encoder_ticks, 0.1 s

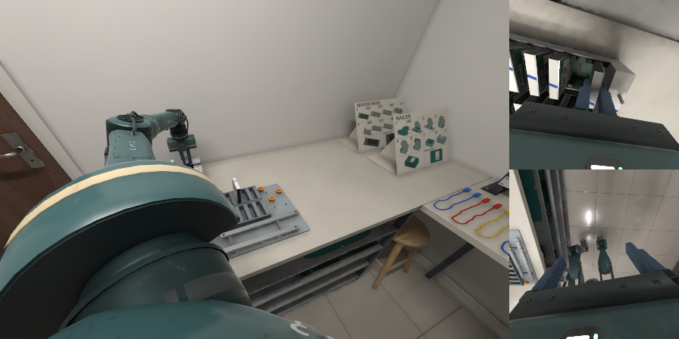R joints 114 37 -90 107 -68 98 -108, 398 -123 313, 0 0 -100, 0 -100 0, 110. L joints 63 91 -82 38 -74 78 21, 217 792 103, 0 0 -100, 97 -25 0, 14. Torso joints 395. Base. Head 54 36. Camera 81 71 539, 48 65 -59, 81 -59 0
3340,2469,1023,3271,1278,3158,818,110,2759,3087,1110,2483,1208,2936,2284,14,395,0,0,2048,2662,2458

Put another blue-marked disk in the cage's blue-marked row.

3340,2469,1023,3271,1278,3158,818,110,2746,3080,1098,2475,1228,2921,2279,0,395,0,0,2048,2660,2458
